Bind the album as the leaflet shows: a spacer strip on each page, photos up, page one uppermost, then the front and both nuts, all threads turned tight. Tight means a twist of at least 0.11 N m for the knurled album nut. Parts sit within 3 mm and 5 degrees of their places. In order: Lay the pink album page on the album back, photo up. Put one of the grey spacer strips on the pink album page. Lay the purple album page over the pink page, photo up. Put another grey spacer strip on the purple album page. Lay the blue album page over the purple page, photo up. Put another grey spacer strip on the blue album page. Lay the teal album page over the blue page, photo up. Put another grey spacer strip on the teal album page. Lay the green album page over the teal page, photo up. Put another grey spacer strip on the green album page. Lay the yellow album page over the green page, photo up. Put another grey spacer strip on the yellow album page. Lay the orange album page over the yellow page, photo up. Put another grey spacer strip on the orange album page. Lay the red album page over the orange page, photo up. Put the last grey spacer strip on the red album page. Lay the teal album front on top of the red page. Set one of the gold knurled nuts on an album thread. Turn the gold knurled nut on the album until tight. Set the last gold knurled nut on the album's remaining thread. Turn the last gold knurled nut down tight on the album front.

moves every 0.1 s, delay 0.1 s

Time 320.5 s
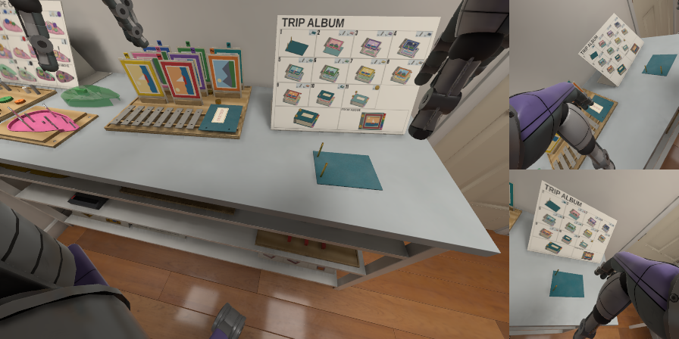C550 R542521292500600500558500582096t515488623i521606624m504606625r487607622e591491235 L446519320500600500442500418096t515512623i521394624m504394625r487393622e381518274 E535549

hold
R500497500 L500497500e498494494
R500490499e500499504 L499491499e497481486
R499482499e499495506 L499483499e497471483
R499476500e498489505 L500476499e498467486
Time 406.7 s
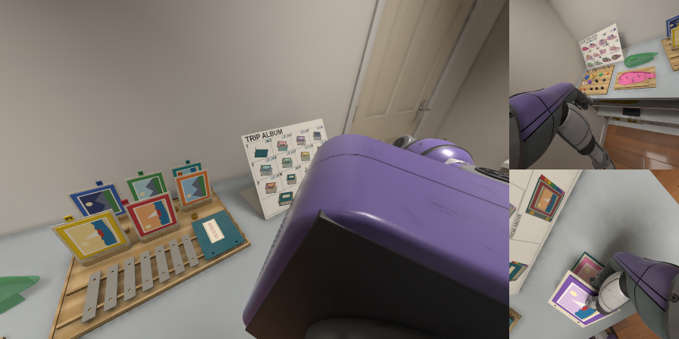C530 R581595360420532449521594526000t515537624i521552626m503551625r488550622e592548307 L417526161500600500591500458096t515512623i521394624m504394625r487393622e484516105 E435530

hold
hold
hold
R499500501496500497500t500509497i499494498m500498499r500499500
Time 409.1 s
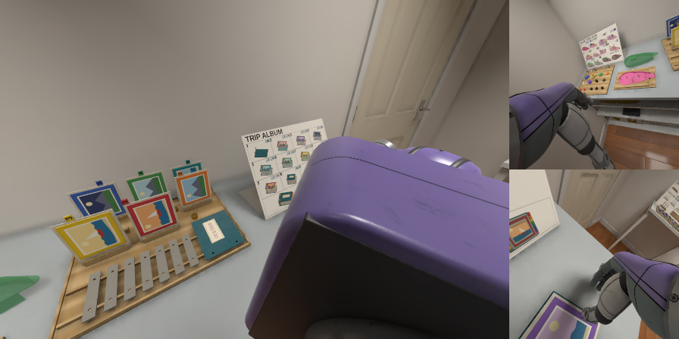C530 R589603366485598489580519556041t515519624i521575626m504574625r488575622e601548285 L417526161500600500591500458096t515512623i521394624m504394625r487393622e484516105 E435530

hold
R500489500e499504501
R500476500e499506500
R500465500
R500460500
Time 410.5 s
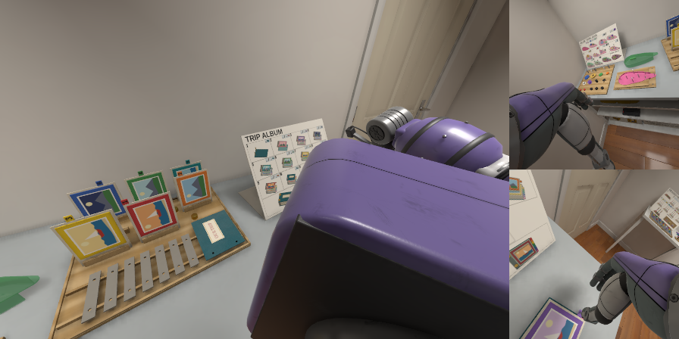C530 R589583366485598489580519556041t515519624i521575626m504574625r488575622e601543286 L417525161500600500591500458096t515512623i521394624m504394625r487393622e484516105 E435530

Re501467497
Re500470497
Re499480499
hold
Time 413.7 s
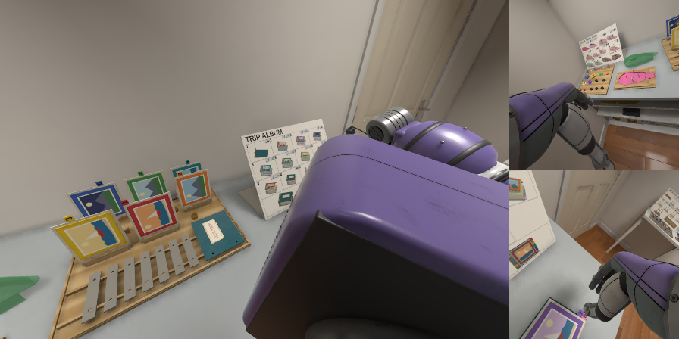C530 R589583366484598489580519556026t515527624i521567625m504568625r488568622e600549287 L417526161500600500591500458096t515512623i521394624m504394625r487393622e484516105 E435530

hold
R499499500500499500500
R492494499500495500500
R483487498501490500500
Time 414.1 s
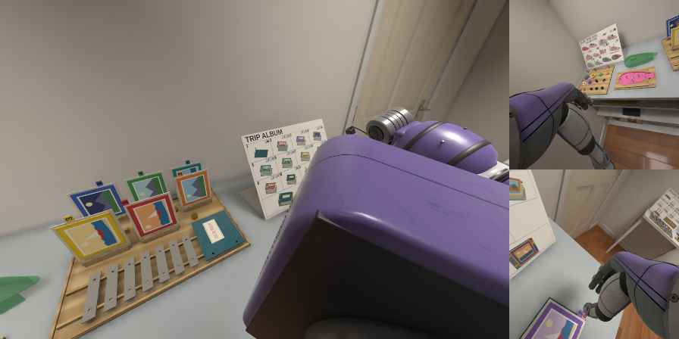C530 R588583366485598489580519557026t515527624i521567625m504568625r488568622e600549287 L417526161500600500591500458096t515512623i521394624m504394625r487393622e484516105 E435530

R471482497503483499500
R460480496504477499500
R449483494504472500500
R441488493504468500500
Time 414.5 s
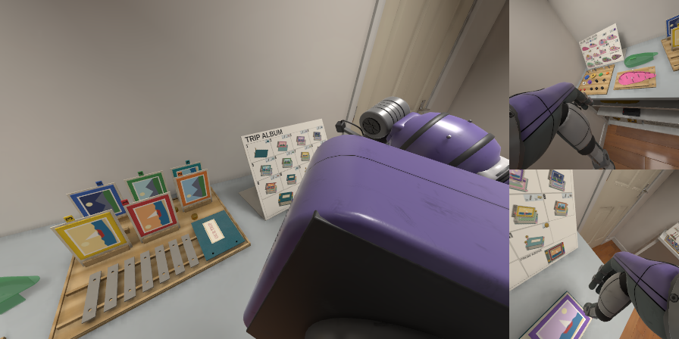C530 R574575364489599490560515578026t515527624i521567625m504568625r488568622e600548287 L417526161500600500591500458096t515512623i521394624m504394625r487393622e484516105 E435530

R437494492504468500500
R434498491504467500500
R434500490504467500500e494500518
R434500489503467500500
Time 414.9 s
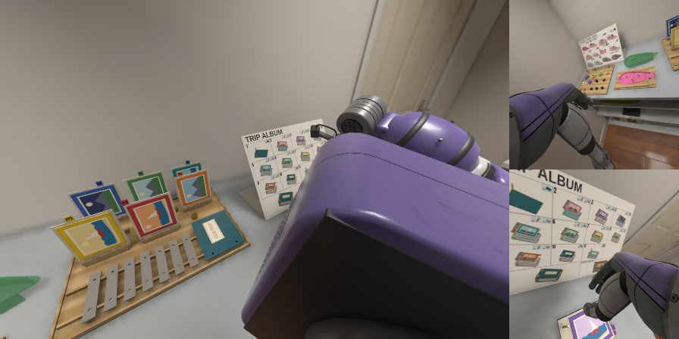C530 R547573361495600492516508598026t515527624i521567625m504568625r488568622e599550292 L417526161500600500591500458096t515512623i521394624m504394625r487393622e484516105 E435530

R435500488503468500500
R434501486503468501500
R435502484503469501500
R436502482503470501500
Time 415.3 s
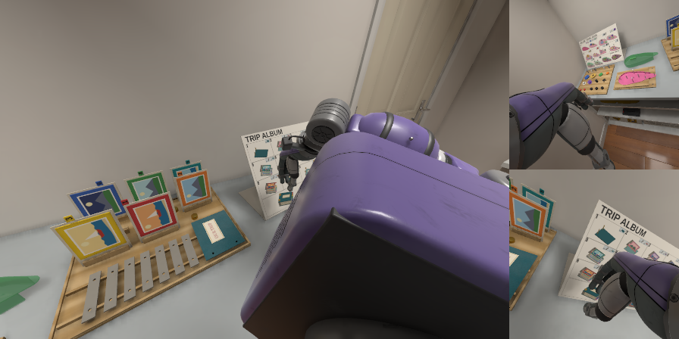C530 R519573355498600496469504595026t515527624i521567625m504568625r488568622e594549303 L417526161500600500591500458096t515512623i521394624m504394625r487393622e484516105 E435530

R436503480502470501500
R439504480502472501500e472487537
R446504481502475501500
R452503482501478501500
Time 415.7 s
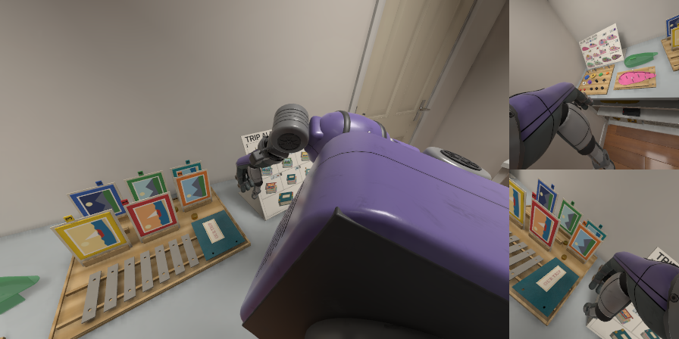C530 R492574346499600499431500573026t515527624i521567625m504568625r488568622e584545319 L417526161500600500591500458096t515512623i521394624m504394625r487393622e484516105 E435530

R466502488500485501500
R478502493500490501500
R490501497
R497500499500499500500
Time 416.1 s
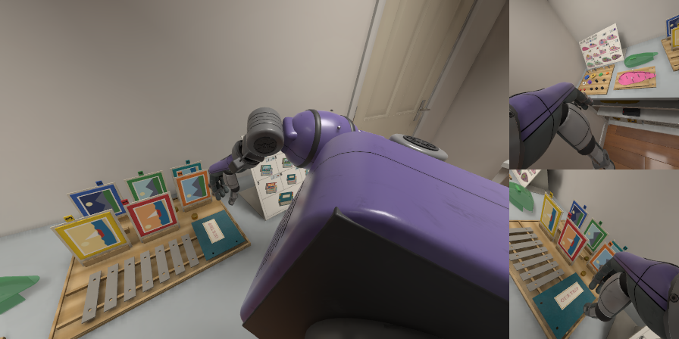C530 R479575342499600500418499557026t515527624i521567625m504568625r488568622e574542329 L417526161500600500591500458096t515512623i521394624m504394625r487393622e484516105 E435530

hold
hold
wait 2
R500502501
R500503501499500501500
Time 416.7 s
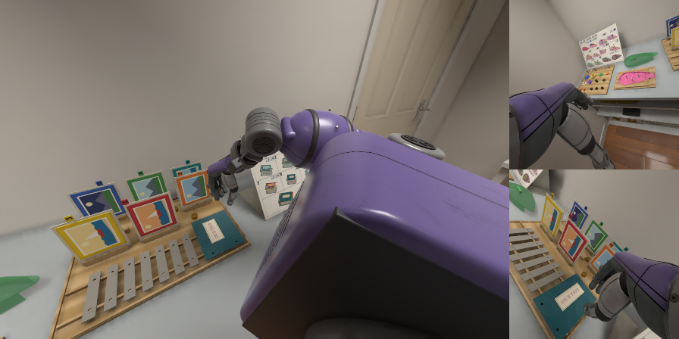C530 R478575342499600500418499557026t515527624i521567625m504568625r488568622e573542330 L417526161500600500591500458096t515512623i521394624m504394625r487393622e484516105 E435530

R500504502498500501500e502507498
R500504503497500501500e500510499
R499506503497499501500e500511499
R499508502497499501500e501513498
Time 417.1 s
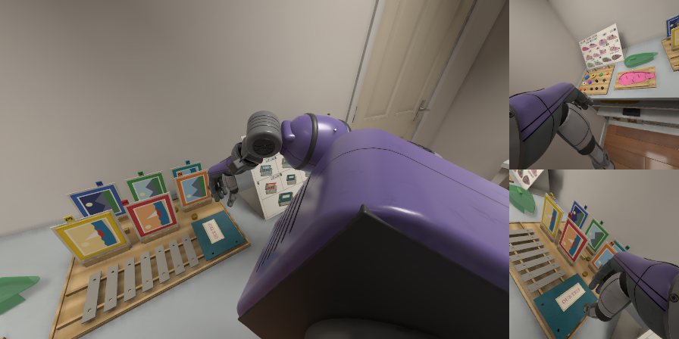C530 R478577342498600496418500557026t515527624i521567625m504568625r488568622e574544329 L417526161500600500591500458096t515512623i521394624m504394625r487393622e484516105 E435530

R497508502496499502500e498513499
R496510502495499502500e498514499
R495512501495498502500e497516499
R493512500495497503500e495517499
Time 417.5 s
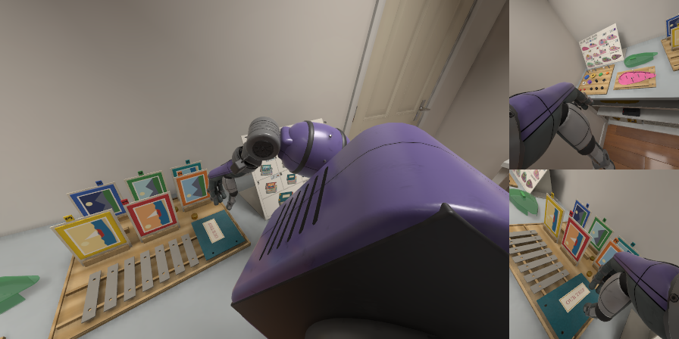C530 R477581343495599490416501555026t515527624i521567625m504568625r488568622e573550329 L417526161500600500591500458096t515512623i521394624m504394625r487393622e484516105 E435530

R491513499495497503500e494520499
R488513497494496504500e491522499
R485514495494495504500e489522500
R482515493494494504500e486523501
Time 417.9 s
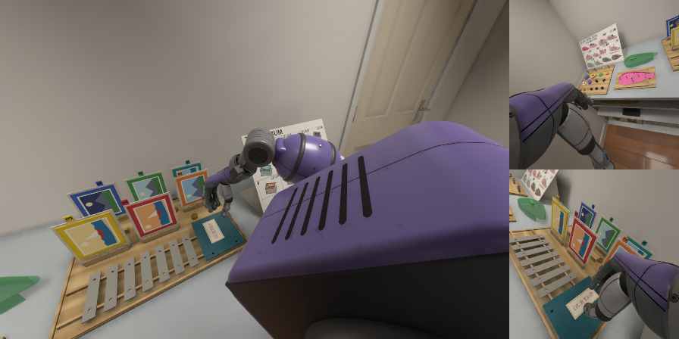C530 R472587342491598481413502550026t515527624i521567625m504568625r488568622e570558328 L417526161500600500591500458096t515512623i521394624m504394625r487393622e484516105 E435530

R479515491494493504500e483522502
R476514488494492505500e481521502
R473513486495491505500e478521502
R471511484496490505500e475520503
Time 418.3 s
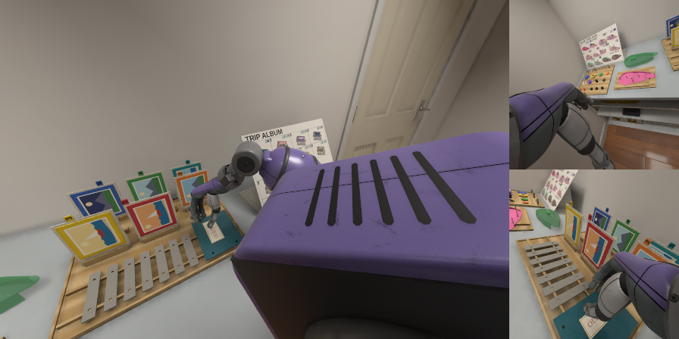C530 R462593337488595471408500539026t515527624i521567625m504568625r488568622e563567329 L417526161500600500591500458096t515512623i521394624m504394625r487393622e484516105 E435530

R469509481496489505500e472518504
R466508478496488505500e469517504
R466506477498487505500e468512505
R465504475499486505500
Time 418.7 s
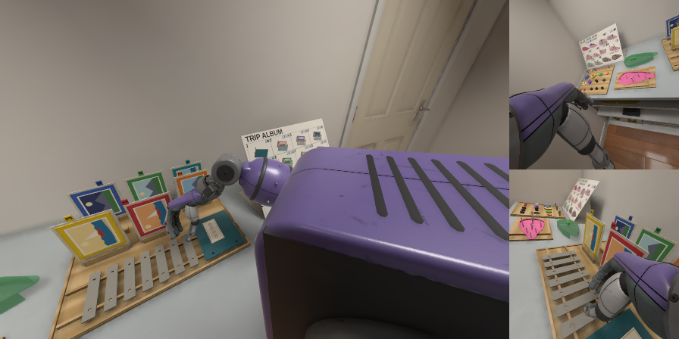C530 R448597328488592464403496523026t515527624i521567625m504568625r488568622e550575331 L417526161500600500591500458096t515512623i521394624m504394625r487393622e483516105 E435530

R465502474500486504500e465507505
R467500474502486504500e465502506
R469499474503486504500e466498506
R470498475504486503500e466496506
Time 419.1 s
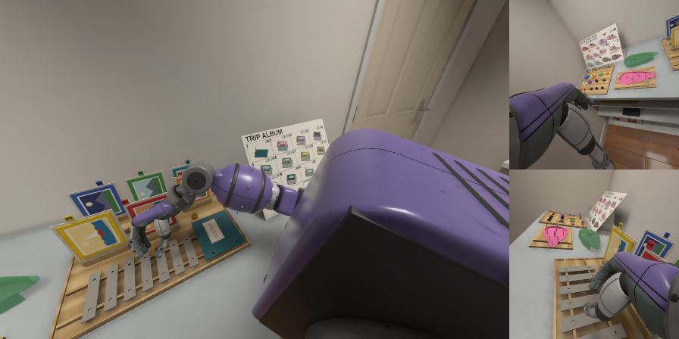C530 R434598317491592463400491501026t515527624i521567625m504568625r488568622e535577334 L417526161500600500591500458096t515512623i521394624m504394625r487393622e484516105 E435530

R471497476505486503500e466492506
R474497478505487503500e469490505
R477496479506487503500e470487504
R480496483508488502500e473486504
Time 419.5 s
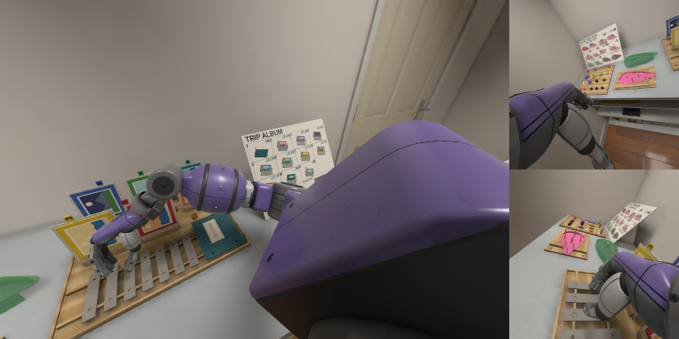C530 R422596306495595469403488479026t515527624i521567625m504568625r488568622e520574336 L417526161500600500591500458096t515512623i521394624m504394625r487393622e484516105 E435530

R481496486508489502500e474484504
R483497488508491501500e477483504
R485496490508491501500e479483503
R487497493508492501500e482483502
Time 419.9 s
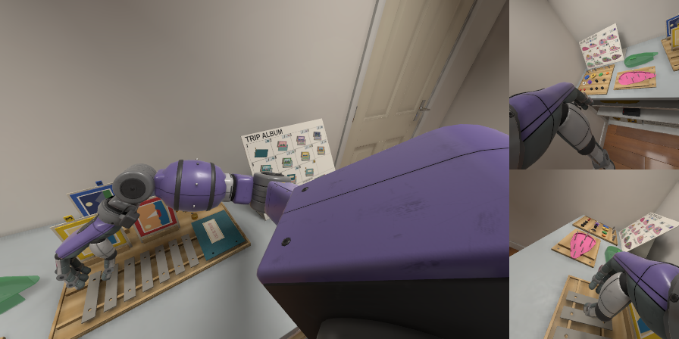C530 R414595301497598480408490462026t515527624i521567625m504568625r488568622e508567338 L417526161500600500591500458096t515512623i521394624m504394625r487393622e484516105 E435530

R489497496508493501500e485483502
R491497497507494501500e487485501
R492497498507495501500e489487501
R494498500506496500500e491488501
